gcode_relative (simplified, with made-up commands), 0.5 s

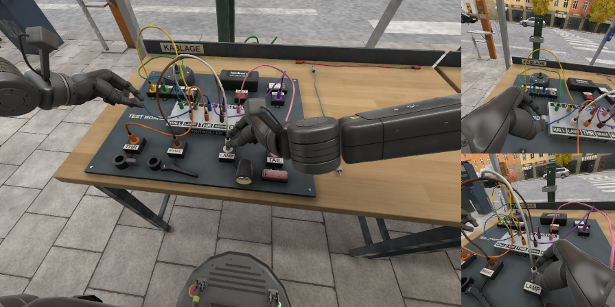R 429 54 72, 0 66 -75, 100 0 0, 1, tips 14 36 125, 16 59 127, 7 45 66, -10 42 59, -21 40 53. L 488 297 129, 23 -63 -74, -94 -35 0, 1, tips 15 -35 124, 16 -58 125, 6 -44 74, -10 -40 66, -21 -39 59. Base. Camera 147 12 420, 57 9 -82, 12 -99 -2

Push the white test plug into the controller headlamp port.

T1 G91 G1 X0.2 Y0.2 Z-2.8 A0.0 B0.0 C0.0 S0.0
T1 M100 (thumb) -0.7 2.7 -1.7
T1 M100 (index) -0.1 -2.5 -1.7
T1 M100 (ring) 0.1 1.0 -0.9
T1 M100 (little) -0.3 1.0 -1.1
T2 G91 G1 X0.0 Y0.0 Z0.0 A0.0 B0.0 C0.0 S1.3
